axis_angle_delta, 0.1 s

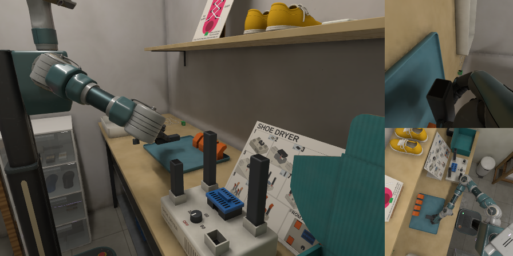R 507 24 95, 76 3 -65, -4 100 0, 32, tips 16 25 124, 24 72 125, 6 72 125, -10 41 58, -21 41 53. Base. Camera 93 -1032 497, 45 84 -30, 88 -48 -1

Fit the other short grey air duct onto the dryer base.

position: 0.1 0.0 0.9; rotation: -0.98 -0.05 -0.20 0.1; gripper: 1.8; thumb: 0.2 2.1 -0.6; index: -0.1 -1.2 -0.2; middle: -0.1 -1.1 -0.3; ring: -0.1 0.1 -0.1; little: 0.0 0.0 -0.2
base: 0.0 0.0 0.0
